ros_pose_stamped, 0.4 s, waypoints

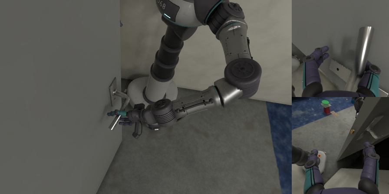R 324 -49 1084, 5 80 -59, 97 10 21, 83, tips 0 -50 96, 8 49 97, -8 49 97. L 471 205 985, 57 -55 -61, 42 -44 79, 49, tips 0 34 95, 8 -27 97, -8 -27 97. Camera 569 378 1573, -34 -27 -90, -78 61 11
right_pose: {position: {x: 0.3239, y: -0.0488, z: 1.0837}, orientation: {x: -0.562, y: -0.694, z: -0.365, w: 0.263}}
right_gripper: {position: 0.0832}
right_thumb: {thumb_x: 0.0000, thumb_y: -0.0498, thumb_z: 0.0961}
right_index: {index_x: 0.0076, index_y: 0.0490, index_z: 0.0969}
right_middle: {middle_x: -0.0076, middle_y: 0.0490, middle_z: 0.0969}
left_pose: {position: {x: 0.4705, y: 0.2050, z: 0.9854}, orientation: {x: 0.830, y: 0.339, z: 0.177, w: 0.406}}
left_gripper: {position: 0.0494}
left_thumb: {thumb_x: 0.0000, thumb_y: 0.0337, thumb_z: 0.0950}
left_index: {index_x: 0.0076, index_y: -0.0270, index_z: 0.0968}
left_middle: {middle_x: -0.0076, middle_y: -0.0270, middle_z: 0.0966}

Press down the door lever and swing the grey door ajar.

right_pose: {position: {x: 0.3240, y: -0.0488, z: 1.0836}, orientation: {x: -0.562, y: -0.694, z: -0.365, w: 0.263}}
left_pose: {position: {x: 0.4613, y: 0.2283, z: 0.9972}, orientation: {x: 0.855, y: 0.281, z: 0.182, w: 0.396}}
left_gripper: {position: 0.0476}
left_thumb: {thumb_x: 0.0000, thumb_y: 0.0294, thumb_z: 0.0957}
left_index: {index_x: 0.0076, index_y: -0.0279, index_z: 0.0968}
left_middle: {middle_x: -0.0076, middle_y: -0.0280, middle_z: 0.0965}
